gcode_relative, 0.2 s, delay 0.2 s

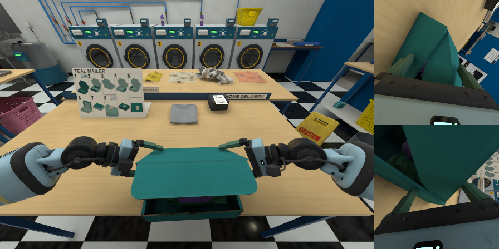R 436 -151 117, 24 79 -57, 41 45 79, 110. L 439 125 110, 22 -78 -58, 40 -47 78, 110. Base. Head 0 42. Camera 190 0 515, 74 0 -67, 0 -100 0

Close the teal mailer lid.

T1 G91 G1 X2.2 Y-0.3 Z0.3 A0.0 B0.0 C0.0 S109.8
T2 G91 G1 X1.5 Y0.6 Z0.2
